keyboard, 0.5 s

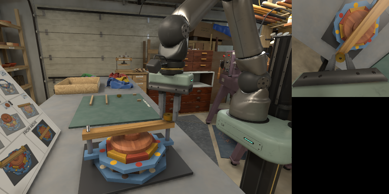R 68 168 413, 0 100 0, -86 0 51, 29. Base. Camera 293, 0 27 96, 100 -1 0

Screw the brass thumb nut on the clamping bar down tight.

> a1 f1 e60 x11
